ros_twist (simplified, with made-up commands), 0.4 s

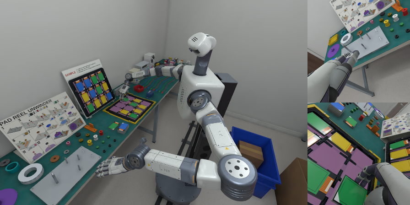R 569 -462 42, 2 1 -100, 49 87 2, 54, tips 15 11 125, 24 80 125, 6 81 125, -10 41 60, -22 41 54. L 460 399 172, 0 0 -100, -97 26 0, 29, tips 56 -104 74, 27 -144 97, 4 -153 102, -18 -145 97, -40 -124 84. Base. Camera 347 797 854, -5 -83 -55, -100 2 6

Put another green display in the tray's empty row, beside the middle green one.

right_twist: {linear: {x: -0.001, y: -0.004, z: -0.010}, angular: {x: -0.01, y: 0.01, z: 0.03}}
right_gripper: {position: 0.040}
right_thumb: {thumb_x: 0.000, thumb_y: 0.000, thumb_z: 0.000}
right_index: {index_x: 0.000, index_y: 0.000, index_z: 0.000}
right_middle: {middle_x: 0.000, middle_y: 0.000, middle_z: 0.000}
right_ring: {ring_x: 0.000, ring_y: 0.002, ring_z: -0.002}
right_little: {little_x: 0.000, little_y: 0.000, little_z: 0.000}
left_twist: {linear: {x: 0.000, y: 0.000, z: 0.000}, angular: {x: 0.00, y: 0.00, z: 0.00}}
left_gripper: {position: 0.029}
left_thumb: {thumb_x: 0.000, thumb_y: 0.000, thumb_z: 0.000}
left_index: {index_x: 0.000, index_y: 0.000, index_z: 0.000}
left_middle: {middle_x: 0.000, middle_y: 0.000, middle_z: 0.000}
left_ring: {ring_x: 0.000, ring_y: 0.000, ring_z: 0.000}
left_little: {little_x: 0.000, little_y: 0.000, little_z: 0.000}
cmd_vel: {linear: {x: 0.000, y: 0.000}, angular: {z: 0.000}}
